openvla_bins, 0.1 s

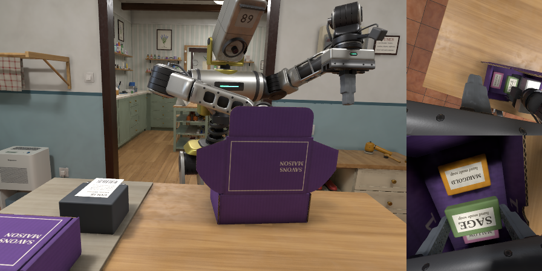R 148 148 745, -3 98 21, -8 -22 97, 80. L 357 -87 662, -1 100 -5, -100 -1 -7, 0. Base. Camera 355, 3 -98 -21

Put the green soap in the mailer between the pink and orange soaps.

128 135 130 128 128 128 173 128 128 128 128 128 128 1 128 128 128
